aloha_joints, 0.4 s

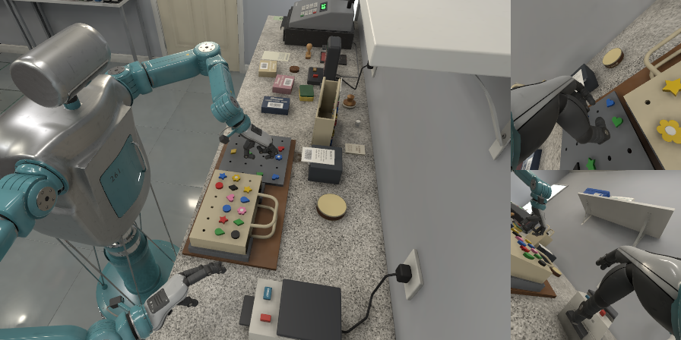R joints 9 95 -25 112 -141 -29 -139, 490 -316 154, 58 52 -63, 45 45 77, 96, tips 15 -12 123, 21 106 124, 4 106 125. L joints 104 40 -97 111 56 -80 84, 539 162 104, 0 1 -100, -99 -14 0, 19, tips 17 -23 106, 17 -70 108, 6 -44 74. Torso joints 297. Base. Camera 654 -612 859, -12 69 -72, 99 17 0
[1.810, 0.702, -1.688, 1.943, 0.986, -1.401, 1.459, 0.19, 0.017, -0.023, 0.106, 0.017, -0.070, 0.108, 0.006, -0.044, 0.074, 0.157, 1.655, -0.432, 1.955, -2.470, -0.514, -2.431, 1.00, 0.015, -0.012, 0.123, 0.021, 0.106, 0.124, 0.004, 0.106, 0.125, 0.297, 0.000, 0.000, 0.000]

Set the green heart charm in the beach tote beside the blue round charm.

[1.712, 0.684, -1.735, 1.926, 0.867, -1.373, 1.557, 0.20, 0.017, -0.023, 0.106, 0.017, -0.070, 0.108, 0.006, -0.044, 0.074, 0.157, 1.655, -0.431, 1.955, -2.470, -0.514, -2.430, 1.00, 0.015, -0.012, 0.123, 0.021, 0.106, 0.124, 0.004, 0.106, 0.125, 0.297, 0.000, 0.000, 0.000]
